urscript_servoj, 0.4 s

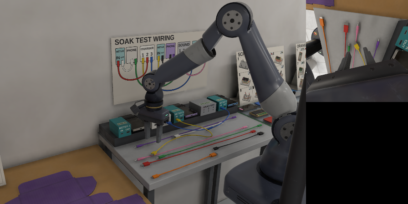R joints -34 39 87 0 54 -78, 439 261 77, 0 0 -100, 93 38 0, 40. Torso joints 524. Base. Camera -379 798 591, 78 -51 -35, -54 -84 1
servoj([-0.6007, 0.6745, 1.5197, 0.0037, 0.9449, -1.3612])
rq_move(161)
set_torso([0.524])
set_base([0.000, 0.000, 0.0000])

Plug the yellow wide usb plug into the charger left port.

servoj([-0.5876, 0.7442, 1.5443, 0.0025, 0.8545, -1.4779])
rq_move(206)
set_base([0.000, 0.000, 0.0001])
